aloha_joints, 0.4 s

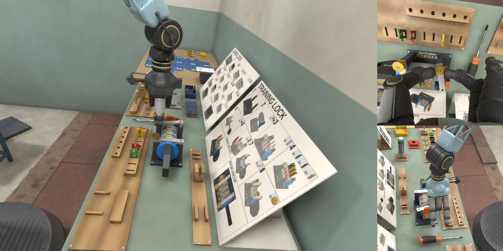R joints 8 40 19 105 -20 39 -61, 712 68 99, 0 0 -100, 13 99 0, 16, tips 0 -22 158, 30 109 169, 0 17 160, -30 109 169. Torso joints 518. Camera 637 -550 487, 24 80 -54, 97 -21 12
[0.141, 0.693, 0.325, 1.828, -0.341, 0.672, -1.059, 0.11, 0.000, -0.022, 0.158, 0.030, 0.109, 0.169, 0.000, 0.017, 0.160, -0.030, 0.109, 0.169, 0.518]

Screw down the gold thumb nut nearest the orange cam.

[0.086, 0.684, 0.253, 1.826, -0.268, 0.663, -0.832, 0.01, 0.000, -0.012, 0.153, 0.030, 0.104, 0.172, 0.000, 0.001, 0.152, -0.030, 0.106, 0.170, 0.518]
